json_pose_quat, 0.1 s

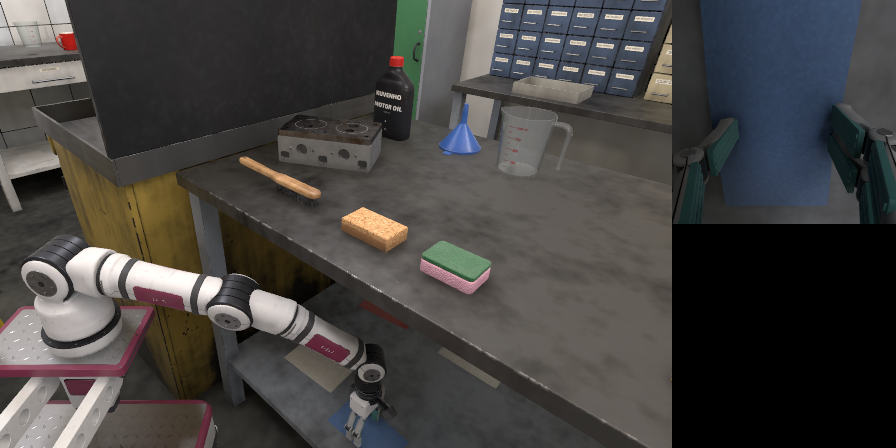R 302 -687 245, 1 1 -100, -72 70 0, 76. Camera -402 -585 1281, 86 -2 -50, -2 -100 1
{"arm": {"position": [0.302, -0.687, 0.245], "rotation": [0.005, -0.389, 0.921, 0.001], "gripper": 0.076}}

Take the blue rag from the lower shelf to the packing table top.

{"arm": {"position": [0.304, -0.689, 0.245], "rotation": [0.000, -0.383, 0.924, 0.001], "gripper": 0.077}}
